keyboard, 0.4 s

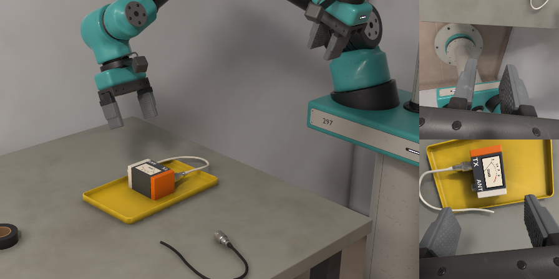R -153 509 1329, 29 91 -30, -70 -1 -71, 78. L 211 326 1217, -22 94 24, -64 -33 70, 30. Camera 659, 0 39 92, 100 -1 0

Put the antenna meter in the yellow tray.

R> r15 w1
